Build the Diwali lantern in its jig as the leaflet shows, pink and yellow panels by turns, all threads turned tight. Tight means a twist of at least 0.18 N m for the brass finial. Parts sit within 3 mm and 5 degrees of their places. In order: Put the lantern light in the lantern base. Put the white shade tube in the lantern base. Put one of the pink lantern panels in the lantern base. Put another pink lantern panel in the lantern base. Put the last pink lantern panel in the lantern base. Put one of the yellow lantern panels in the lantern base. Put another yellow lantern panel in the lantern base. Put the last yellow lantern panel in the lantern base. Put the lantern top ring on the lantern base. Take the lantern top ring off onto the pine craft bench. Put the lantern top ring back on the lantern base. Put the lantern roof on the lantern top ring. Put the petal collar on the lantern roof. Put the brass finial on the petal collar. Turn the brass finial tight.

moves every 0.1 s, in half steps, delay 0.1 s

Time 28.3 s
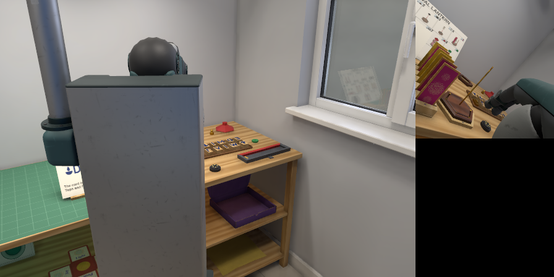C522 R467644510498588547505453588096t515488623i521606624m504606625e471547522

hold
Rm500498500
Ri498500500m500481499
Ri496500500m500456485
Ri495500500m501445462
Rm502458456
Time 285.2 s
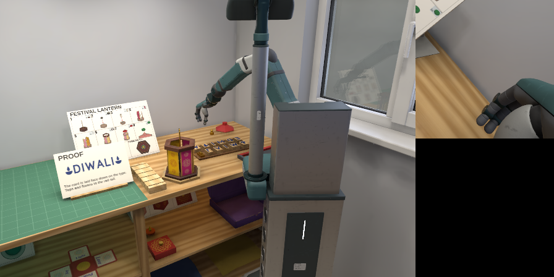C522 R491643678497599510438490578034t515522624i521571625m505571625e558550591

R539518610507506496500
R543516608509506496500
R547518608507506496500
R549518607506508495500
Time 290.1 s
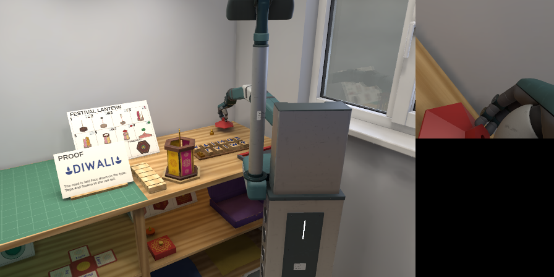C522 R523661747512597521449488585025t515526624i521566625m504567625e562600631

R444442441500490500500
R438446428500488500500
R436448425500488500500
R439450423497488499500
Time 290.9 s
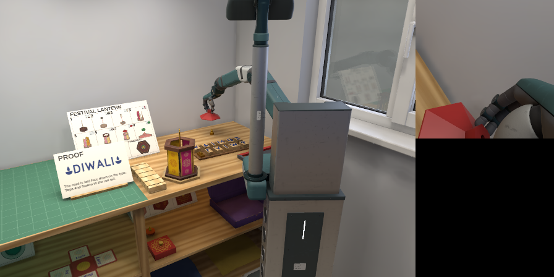C522 R499640720508597523436487575025t515526624i521566625m504567625e556570613

R447448417497488499500
R450448413498488501500
R454448411498486501500
R456448412500486500500
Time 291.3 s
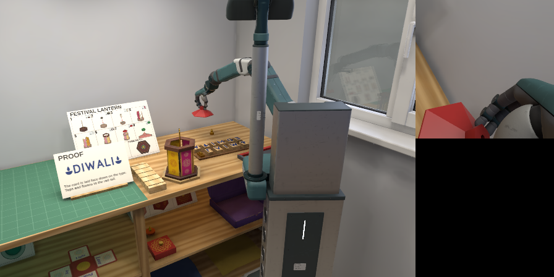C522 R488628700505597524428487568025t515526624i521566625m504567625e555557599

R459448413500486500500
R462446410497486499500
R464446409497486499500
R466446410498486501500
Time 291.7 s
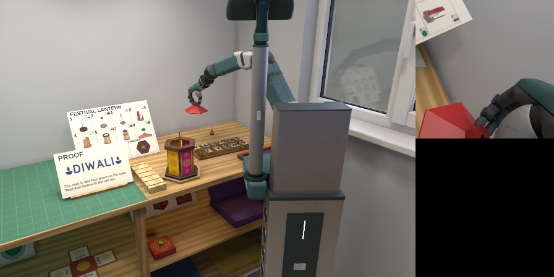C522 R480618683503597524421488561025t515526624i521566625m504567625e557549588

R470446408500486500500
R475446410500486500500
R479450417497488499500
R482462433497490499500
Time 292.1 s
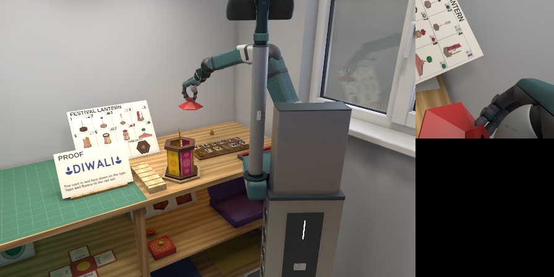C522 R475608667501597525417487554025t515526624i521566625m504567625e560544580

R488472453498492501500
R493484472500496500500
hold
hold
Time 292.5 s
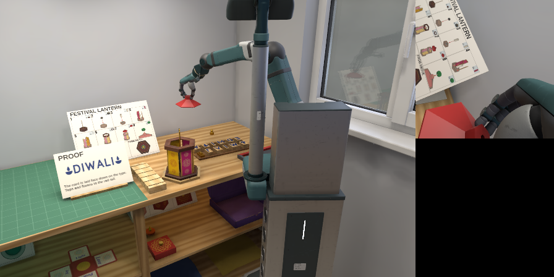C522 R473603659500597524414487550025t515526624i521566625m504567625e563542574

hold
hold
hold
B498500494
B495500484
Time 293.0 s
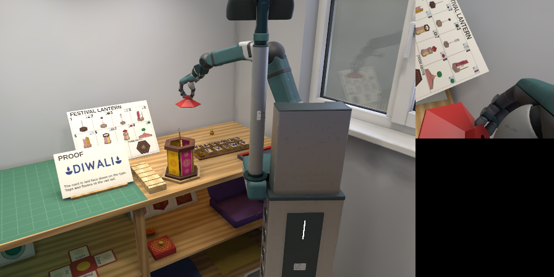C522 R473603659500597524414488550025t515526624i521566625m504567625e563542574

B492500472
R503498501 B488500460
B485501450
B482501440
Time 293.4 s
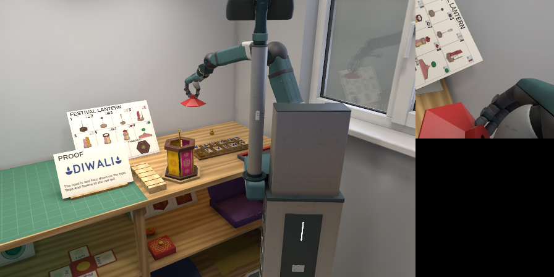C522 R481603663502597524418488556025t515526624i521566625m504567625e565542573

R502498499 B480501433
B478501426
B476502421
R503500501 B475502417
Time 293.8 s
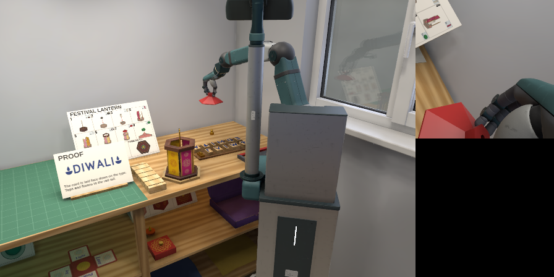C522 R506603673506597523430488570025t515526624i521566625m504567625e572542568

B475502417
B475502418
B475502419
B477502424
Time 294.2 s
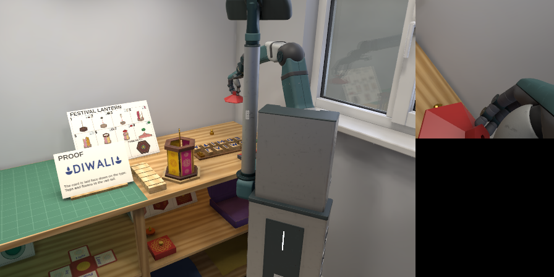C522 R540603678512597521448488585025t515526624i521566625m504567625e578542561

B479502429
B481501437
R500498500 B483501446
R497498499 B486501455
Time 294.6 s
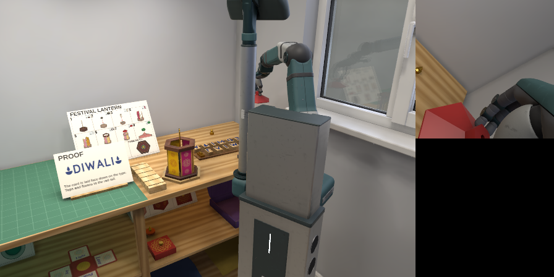C522 R569603675516597518467488594025t515526624i521566625m504567625e583542553

B490501465
R500500500 B494501477
B497501489
R498500501 B495501498
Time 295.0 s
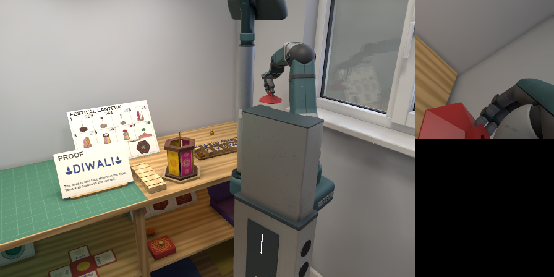C522 R582603672517597517477488596025t515526624i521566625m504567625e584542549

B489500505
B479500510
B468500516
B458500521
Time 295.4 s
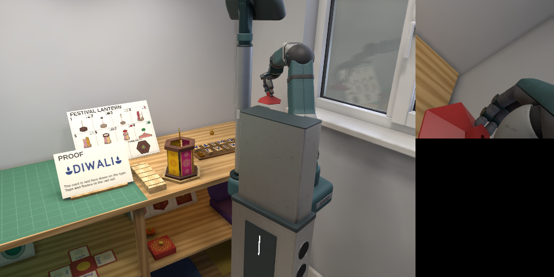C522 R579603669517597517476488596025t515526624i521566625m504567625e580542546

R496498497 B450499526
B443499529
B437498531
B432498532
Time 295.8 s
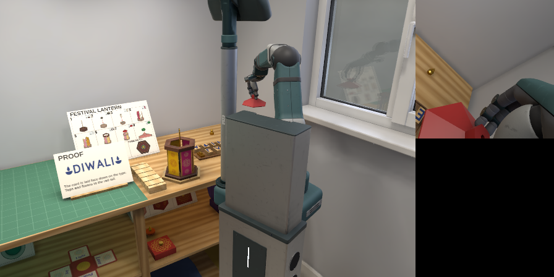C522 R551603653516597518470488594025t515526624i521566625m504567625e559542528

B429498534
B427498533
R502498499500500500500 B427497535
B427497534
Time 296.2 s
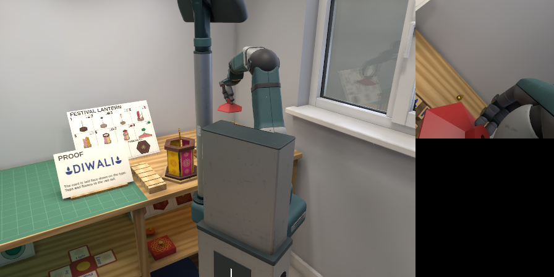C522 R521603633515597519462488592025t515526624i521566625m504567625e542542511

B430497532
B434498528
B440498526
B447498523
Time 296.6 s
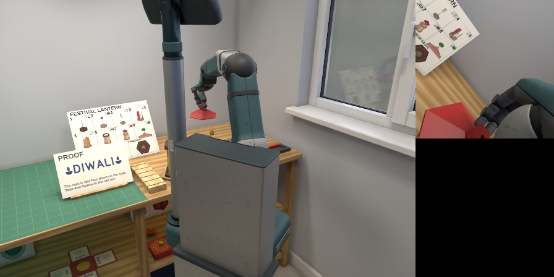C522 R490603607513597520454488588025t515526624i521566625m504567625e521542488

B455498520
B463499514
R503500501 B473499509
B483499506
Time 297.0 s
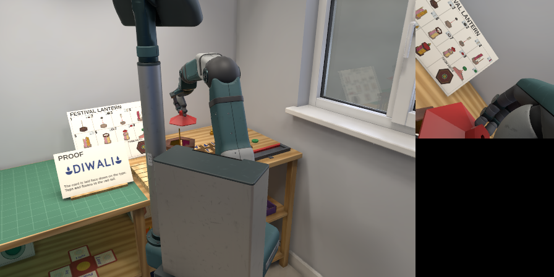C522 R470603588512597521448488585025t515526624i521566625m504567625e509542471

hold
hold
hold
hold
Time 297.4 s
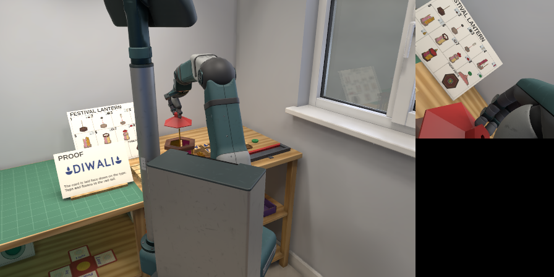C522 R466603584511597521448488584025t515526624i521566625m504567625e507542467

Rt502514497i499491498m500494498
hold
hold
hold
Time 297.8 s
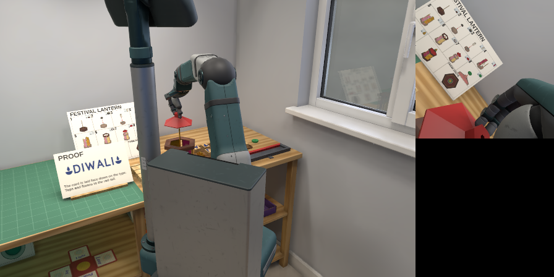C522 R466603584511597521448488584025t516526624i521566625m504566625e507542467

R498506514497500499500 B500500500
R496516533
R495526549495502498500
R495528554495502498500
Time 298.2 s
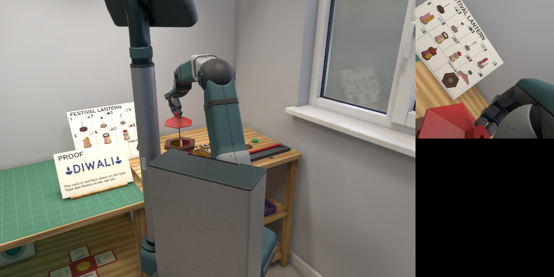C522 R466605587512597520448489585025t516526624i521566625m504566625e506543471

R497526544496500497500t500515496
R499522530
R501512515500500500500
hold
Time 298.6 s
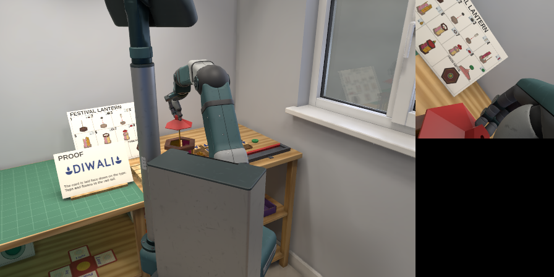C522 R465610596514598517448493585025t516526624i521566625m504566625e503549480

hold
hold
hold
R499500498502498499500
R499502498
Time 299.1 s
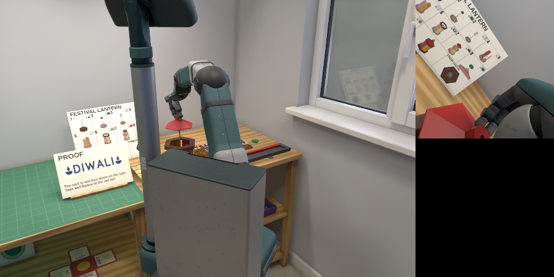C522 R466611596514598517448492585025t516526624i521566625m504566625e503549481

R501504497
R502508499
R502510499
R500510500
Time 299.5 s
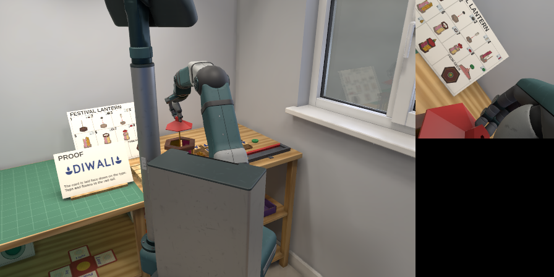C522 R466612596514597518448492585025t516526624i520566625m504566625e503549481

R500508500t499515496
R500508500
R500508500
R500508500
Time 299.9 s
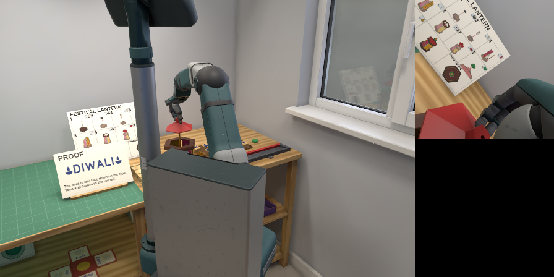C522 R465614596514597518448492585025t515526624i520566625m504566625e503549481

R502506499500500500500
hold
hold
hold
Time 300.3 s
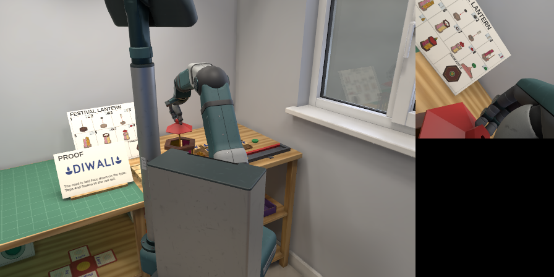C522 R465615596514597518448492585025t515526624i520566625m504566625e503549481

R501516497
R501534497
R500552500
R502558499
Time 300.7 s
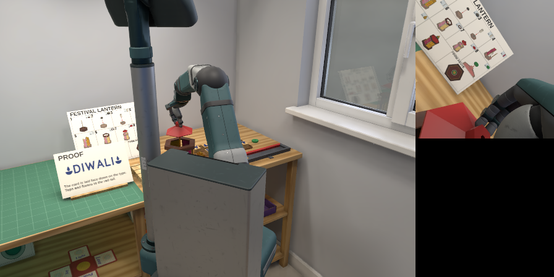C522 R465619596514597518448492585025t515526624i520566625m504566625e503550482

R502554499
R502540499501500502500
R502520499
hold
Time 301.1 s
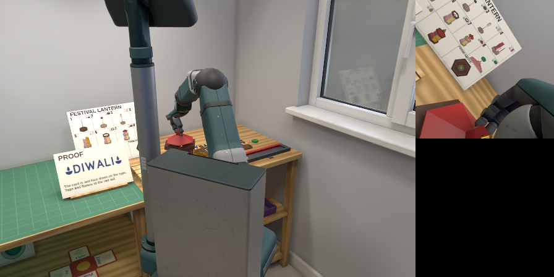C522 R466630596513597518448491585025t514526624i520566625m504566625e502551484

R499500498500500500500
hold
hold
R500504500t502514497
R500508500
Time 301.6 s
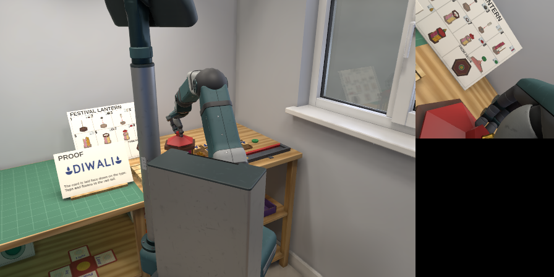C522 R465630596513597518448491585025t514526624i520566625m504567625e502551484

R500512500
hold
hold
Rt501512497i500493498m500495498
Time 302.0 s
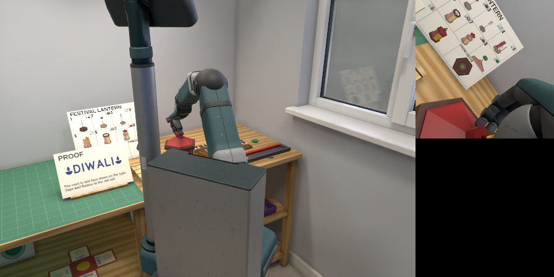C522 R465631596513597518448491585025t515526624i520566625m504566625e502552485

Rt500504499i500497499m500498499
Rt500499500i500501500m500501500
Rt500497500i500503500m500503500
Rt500495500i500505500m500505500
Rt501490500i500511500m500510500
Rt501493500i500509500m500508500
hold
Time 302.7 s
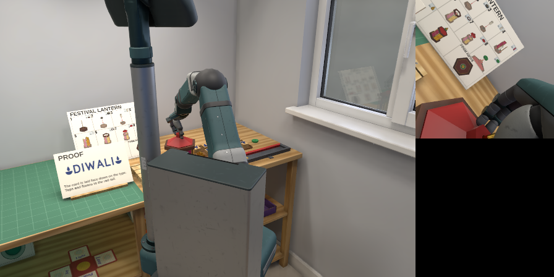C522 R465632596513597518448491585037t515520624i521572625m504572625e502552485

R500500500
hold
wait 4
R500498500
R502482499
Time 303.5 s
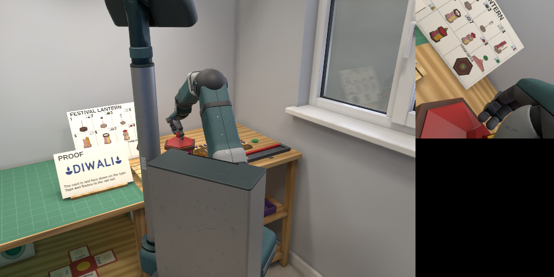C522 R465631596513597518448491585047t515516624i521578625m504577625e502552485

R502466499
R500456500
R500460500
R500474500
